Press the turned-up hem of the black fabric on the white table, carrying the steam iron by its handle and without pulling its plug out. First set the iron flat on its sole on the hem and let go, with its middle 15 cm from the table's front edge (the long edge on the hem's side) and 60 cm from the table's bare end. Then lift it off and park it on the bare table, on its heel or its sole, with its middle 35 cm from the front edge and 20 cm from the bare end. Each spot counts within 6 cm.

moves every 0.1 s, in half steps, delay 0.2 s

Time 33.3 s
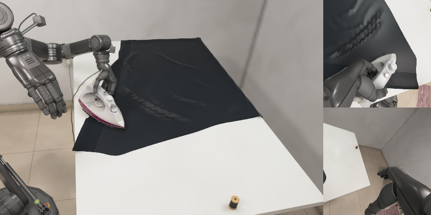C537 R437617406500600500584500445096t515488623i521606624m504606625r487607622l472604602e358585367 L452685515462562431428434480040t523485625i520431624m504428624r488426622l473425609e385671571

L504488501524476516500t494508499i501485501m500487501r500487500l500487500e527444524
L504488501524476516500t492509499i501486501m500488501l500489500e529436524
L504488501522478515500t493507500i501490501m500492501
L501492503515484510500t497502500l500499500
Lt500499500
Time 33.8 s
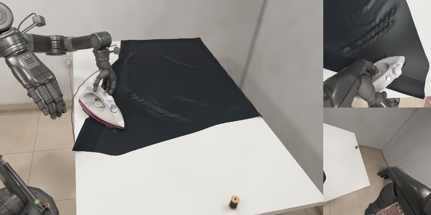C537 R437617406500600500584500445096t515488623i521606624m504606625r487607622l472604602e358585367 L453684516467569435442431456062t516493624i521417625m504416625r488414622l473412609e390661575

hold
L499496497502500501500
hold
Lt500499501
hold
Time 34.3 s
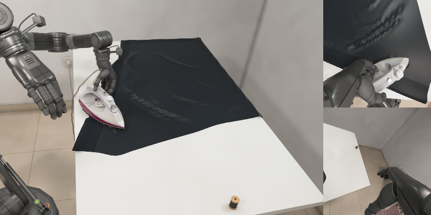C537 R437617406500600500584500445096t515488623i521606624m504606625r487607622l472604602e358585367 L454683516468571437447431450064t515493624i521414626m504414625r488413622l473411609e393657575

hold
hold
hold
L495498490500500500500
L489500483499500502500t500499500i500501500m500501500r500501500l500501500
L489506479t500495500i500503500
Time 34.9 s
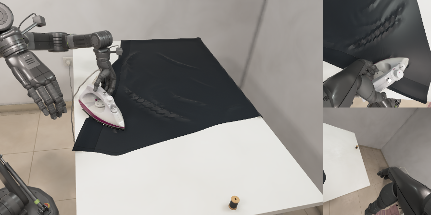C537 R437617406500600500584500445096t515488623i521606624m504606625r487607622l472604602e358585367 L454683516468571437447431450063t515492625i521414626m504414625r488413622l473411609e393657575

L488512480t500499500i500502500m500502500r500502500l500499500
L492512482t500498500m500501500r500503500l500503500
L492512486t501486499i500508500m500505500r500506500l500506500
L494510489t502469494i500517498m500509499r500506500l500507500
L494510489t502463491i500519497m500510498
